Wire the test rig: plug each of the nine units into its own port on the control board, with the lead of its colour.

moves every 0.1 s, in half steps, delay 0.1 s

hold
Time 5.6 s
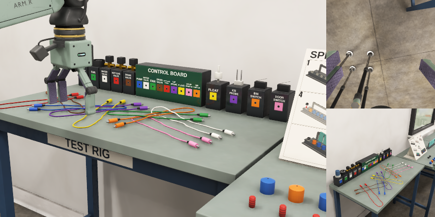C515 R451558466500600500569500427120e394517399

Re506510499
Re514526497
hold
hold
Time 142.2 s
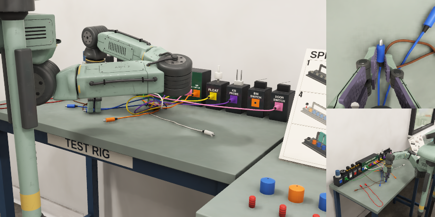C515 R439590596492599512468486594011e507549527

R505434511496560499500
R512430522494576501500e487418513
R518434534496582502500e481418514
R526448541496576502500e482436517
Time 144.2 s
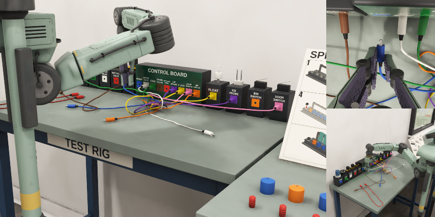C515 R466579644503600505583500444011e494526555

hold
hold
hold
R504498508
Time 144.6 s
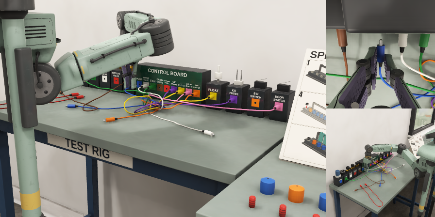C515 R468582646504600506583500444011e494528557

R511498517
R511500517
R510500514
R510500514
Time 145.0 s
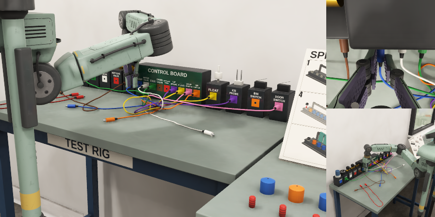C515 R469581649503600506583500444011e493529559

R511500517
R512500518
R514500519
R512500518
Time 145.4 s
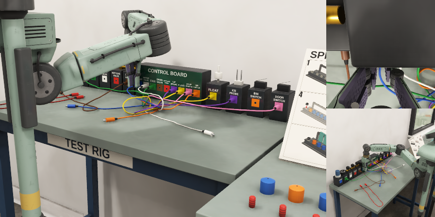C515 R471581651503600505583500444011e491529561

hold
hold
hold
R504502508
R502502504
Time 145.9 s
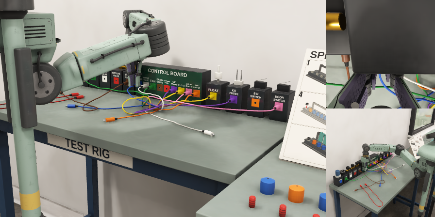C515 R472581652503600504583500444011e491530562

R500502500
hold
R500500500
hold
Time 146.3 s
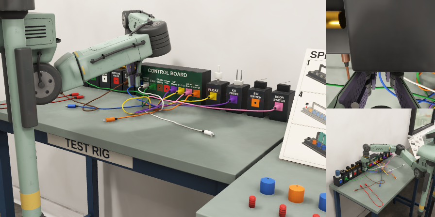C515 R472581652503600506583500444011e492530561

hold
R500500500500502500510
hold
hold
hold
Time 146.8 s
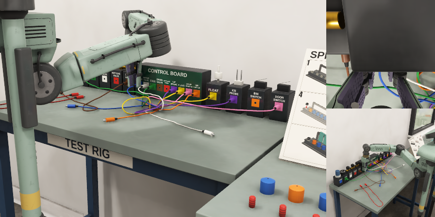C515 R472581652503600506582500443022e492530561

hold
hold
R496476495e496480495
R489452491
R467434485501504498500
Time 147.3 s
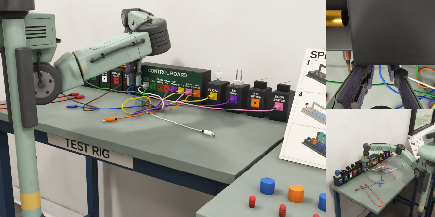C515 R471578651504600506582500443021e491528561

R441436485500508500500
R408462487500514500500e477466513
R381492491498518499500e471474526
R370510494497518501500e467486538
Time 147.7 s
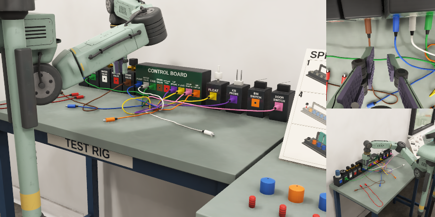C515 R455567648505600506577500437022e488520561

R367518494499520502500e469512551
R375528494500520500500e469524554
R388538496500518500500e464516551
R418544497499512502500e474512536
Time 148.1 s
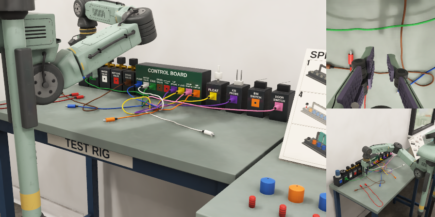C515 R427572646506600505567500426022e481521571

R456542497501506503500
R484526499501504503500
hold
hold
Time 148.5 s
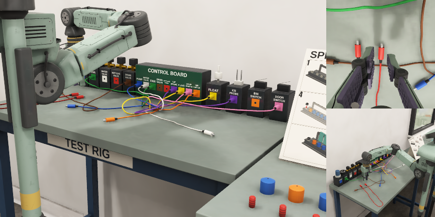C515 R418579645505600504563500423022e477524577

hold
R494512494500502500500
R488524490500504500500
R484540487500506500500
R485552486500508500500
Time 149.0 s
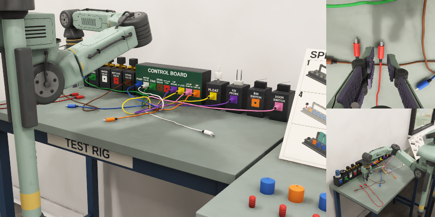C515 R417582644505600504562500422022e477525577

R492550490500506500500e502516504
R498534499e502508501
R502518501
R500506500
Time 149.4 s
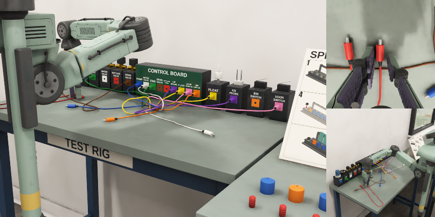C515 R415592642506600504559500419021e477528578

hold
hold
R500502500500500500478
hold
hold
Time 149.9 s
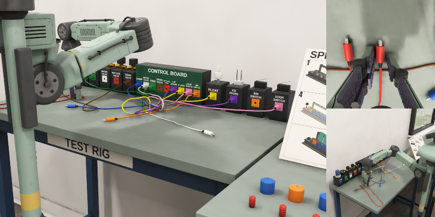C515 R415592643505600504559500419021e478528578

hold
hold
hold
hold
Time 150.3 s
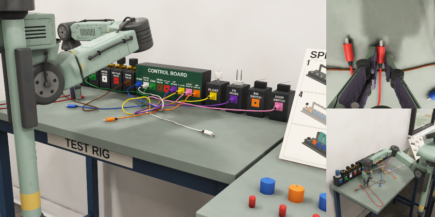C515 R415592643505600504559500419012e478528578

hold
hold
hold
R500476500
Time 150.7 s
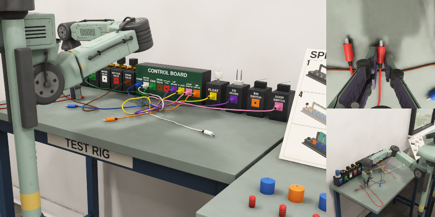C515 R415592642505600504559500419011e478528578

R502450501500498500500
R513426509500488500500
R529420517500478500500e498470489
R546444528500478500500
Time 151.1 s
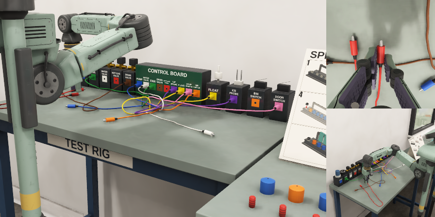C515 R416582643505600505562500422011e477525577

R557470537500478500500
R555494536498482499500
R552504534501484498500
R558516543501480498500e503516502
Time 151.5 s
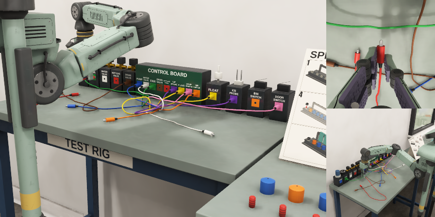C515 R428574651504600505574500433011e478524576

R571524556501478498500e499520509
R559532553500486500500e496524514
R535532538
R517518521
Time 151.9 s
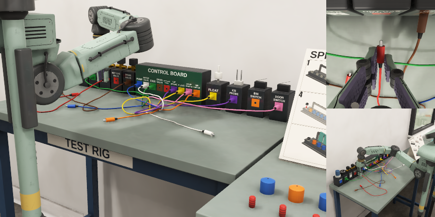C515 R440579661503600505582500443011e478529578

hold
hold
hold
R504500508
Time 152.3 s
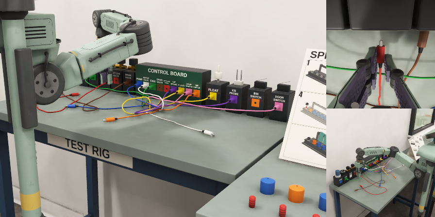C515 R443581664504600505582500443011e478531579

R509500515
R511502517
R510500514
R510500514
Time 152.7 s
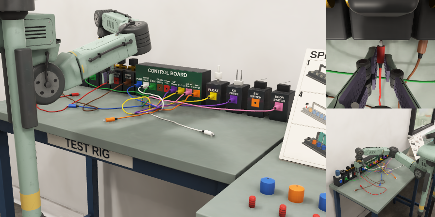C515 R444582666504600505582500443011e476531580

R511500517
R511500517
R514500519503500499500
R512500515
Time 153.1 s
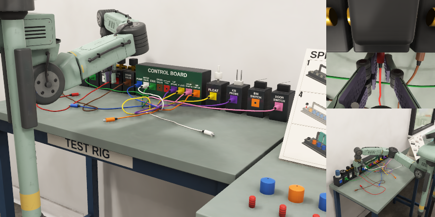C515 R446581669503600505582500443011e474532582

R509500511504500498500
hold
hold
R504500508
R502500504
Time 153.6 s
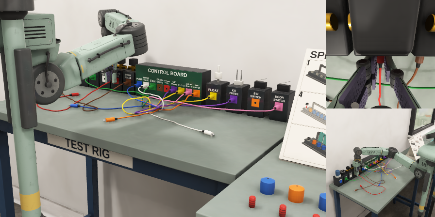C515 R446581669503600504583500444011e474532582

R500500500
R498500499
hold
hold
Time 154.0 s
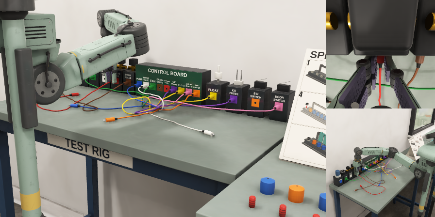C515 R446582669504600506582500443011e475532582

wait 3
R497498498
hold
hold
R497498498499500502511
hold
hold
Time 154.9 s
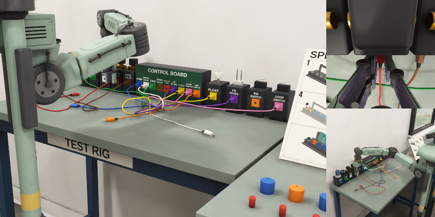C515 R446582669504600506582500443014e475532582

hold
hold
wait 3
R503502499
Re499490497
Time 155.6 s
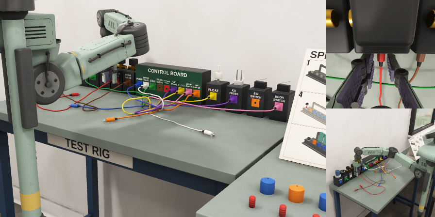C515 R446581669504600506582500443022e475532582

R502500501
hold
hold
R496478495
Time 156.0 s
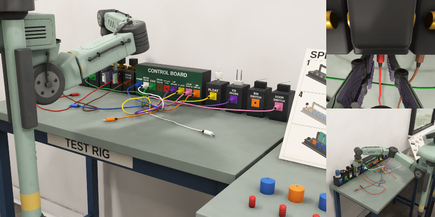C515 R446581669504600506582500443022e475531581

R492452487500496500500
R482434469500474500500
R472434448500450500500
R466460432500434500500e532480459
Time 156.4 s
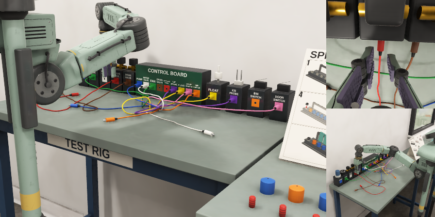C515 R445575667503600506585500447022e476527579

R459484420498424499500
R455500413498416499500
R455510413499414502500e540522461
R457512412499414502500e535524465
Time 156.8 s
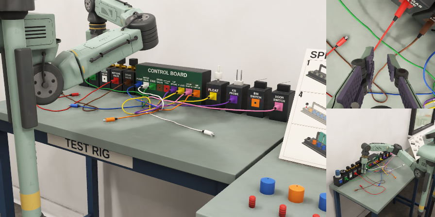C515 R436567649500600508600499504022e484526570

R457512412497416501500e529526471
R457514416497420501500e522526478
R458516418497422501500e518528483
R458524418497420501500e519534486
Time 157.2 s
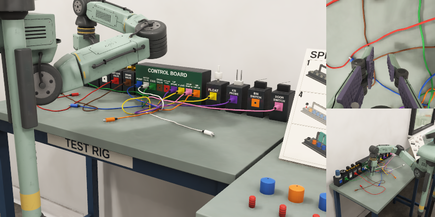C515 R427570630496600506578499562022e490531563

R461532421499422502500e517514478
R469540441499440502500e513506480
R483538467497466501500e507512493
R493524488497484501500
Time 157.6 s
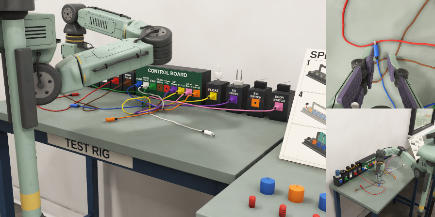C515 R419575615494600504538499592022e494534559

R499508497
hold
hold
R507510500498500499496
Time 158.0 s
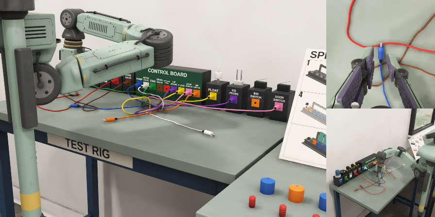C515 R418579612493600502528500596022e494536559

R517524497499500497500
R520540494499500494500
R519550496
R511546498
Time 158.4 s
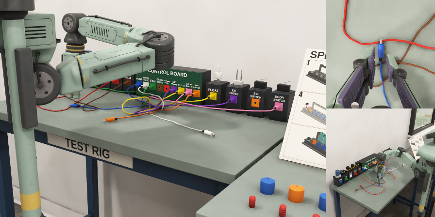C515 R421584611495600501528500596018e496539558

R503532499
R500516500
hold
hold
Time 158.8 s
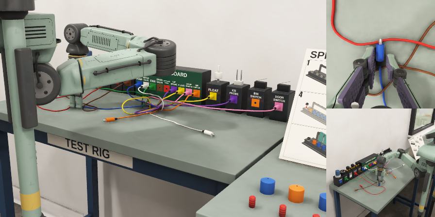C515 R422592611496600501528500596018e497543557

hold
R500500500498502499482
hold
R500500500500500500500
hold
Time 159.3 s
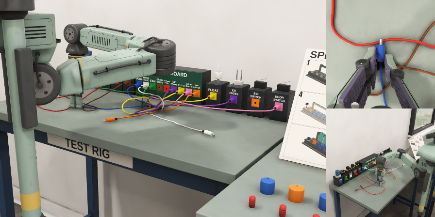C515 R422592611497600501529500596012e496543557

hold
hold
hold
hold
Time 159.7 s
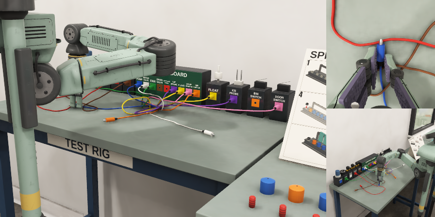C515 R422592611496600501529500596011e497543557

hold
hold
R500478500e499482497
R499452502500504500500e496468499
R497426512499526502500e488456507
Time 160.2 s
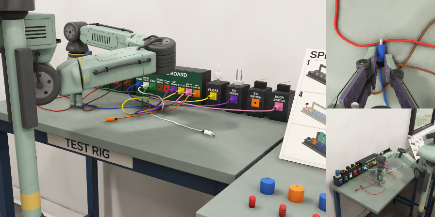C515 R422589611496600501529500596011e496541557

R491412528496548502500e479444517
R482414553495560504500e464434533
R476428573495562504500
R473444585497562505500
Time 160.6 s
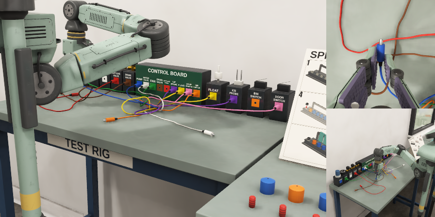C515 R420573617495600500556503583011e492530561

R473462585499560504500
R471470596499562504500e445468550
R468478603501564506500e439472553
R465494608501568506500e438486555
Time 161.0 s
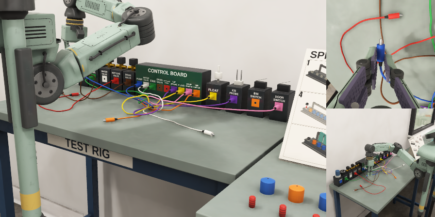C515 R413562639491600500590508543011e480521572

R466508609503568507500e437498556
R468522603503564507500e440506551
R471534596504560505500e446514546
R473542592505560503500e445516543
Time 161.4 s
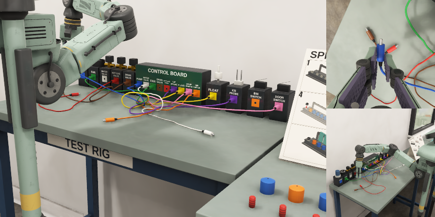C515 R405564662488599505599513494011e465520584

R476548592505562503500
R483554592507560504500
R493558591507554504500
R507552569505532503500
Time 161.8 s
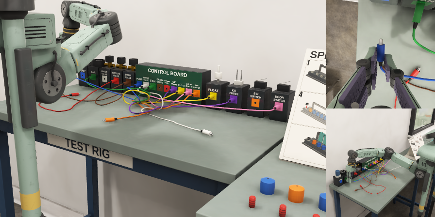C515 R401574682489599513586516452011e452525594

R514540545
R512522522
R504508508501500498500
hold
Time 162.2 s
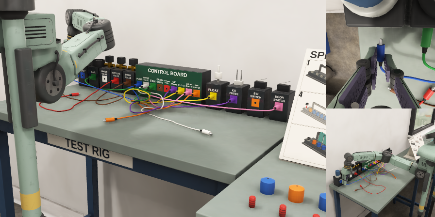C515 R403581690489598516581518444011e445531599

hold
R504502508
R509504515
R511504517
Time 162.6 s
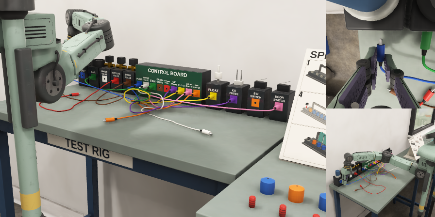C515 R403581692490598515581517444011e445531599

R509500515
R509498515
R510500514
R513500516
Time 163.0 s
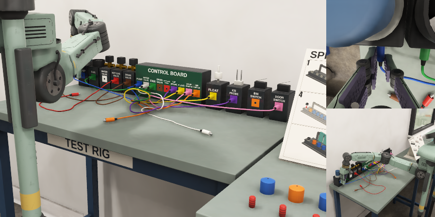C515 R405581695489598515581517444011e441533600

R520500520
R517502518
hold
hold
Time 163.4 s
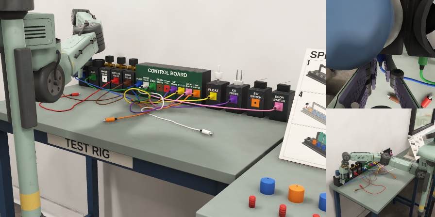C515 R406581696489598514581517445011e437534602

hold
R506502506
R502502504
R500502500e511490495
R500502500
